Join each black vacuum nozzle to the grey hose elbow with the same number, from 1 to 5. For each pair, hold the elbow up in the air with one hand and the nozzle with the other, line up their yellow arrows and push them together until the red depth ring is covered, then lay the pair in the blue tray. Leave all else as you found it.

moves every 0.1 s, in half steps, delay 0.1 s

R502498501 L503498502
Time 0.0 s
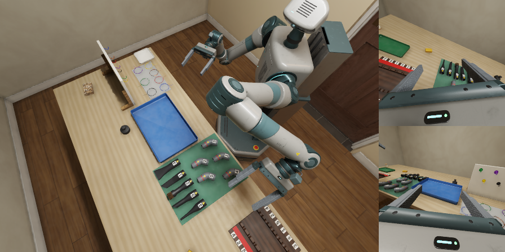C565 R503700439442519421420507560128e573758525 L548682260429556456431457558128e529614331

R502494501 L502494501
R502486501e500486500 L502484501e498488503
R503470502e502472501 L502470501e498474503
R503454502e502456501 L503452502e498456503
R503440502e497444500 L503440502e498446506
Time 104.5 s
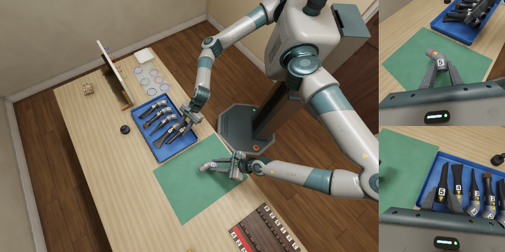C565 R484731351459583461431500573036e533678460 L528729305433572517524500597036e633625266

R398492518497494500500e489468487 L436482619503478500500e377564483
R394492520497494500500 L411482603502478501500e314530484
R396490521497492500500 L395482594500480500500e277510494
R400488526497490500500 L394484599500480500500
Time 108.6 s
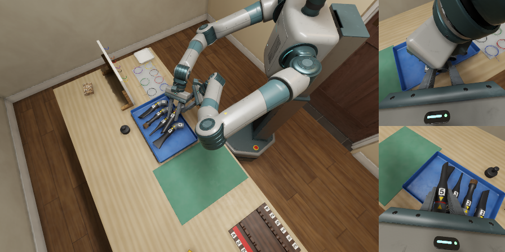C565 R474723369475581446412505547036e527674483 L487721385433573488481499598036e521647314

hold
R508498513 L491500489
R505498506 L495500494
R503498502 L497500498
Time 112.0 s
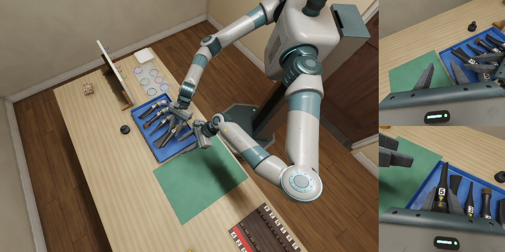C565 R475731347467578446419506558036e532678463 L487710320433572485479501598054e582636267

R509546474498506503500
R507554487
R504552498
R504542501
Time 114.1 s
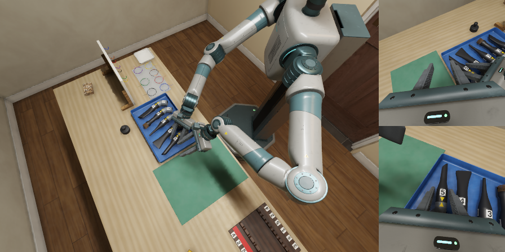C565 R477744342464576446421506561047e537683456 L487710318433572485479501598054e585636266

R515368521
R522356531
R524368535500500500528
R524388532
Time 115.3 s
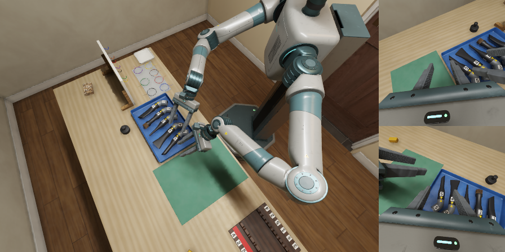C565 R481711349464576446421506561075e528671467 L487710318433572485479501598054e585636266

hold
hold
hold
hold
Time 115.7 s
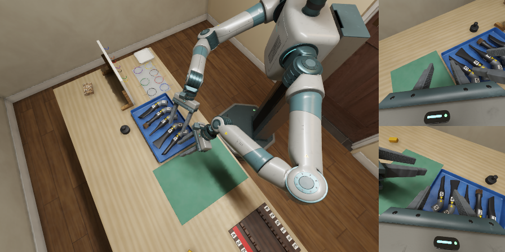C565 R481711349464576446421506561075e528671467 L487710318433572485479501598054e585636266

hold
hold
hold
hold
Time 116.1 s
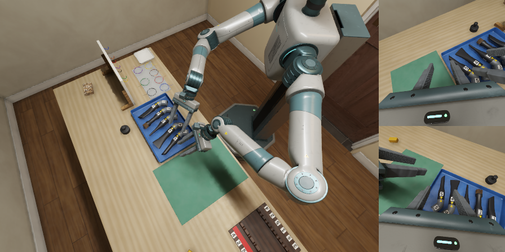C565 R481711349464576446421506561075e528671467 L487710318433572485479501598054e585636266

done
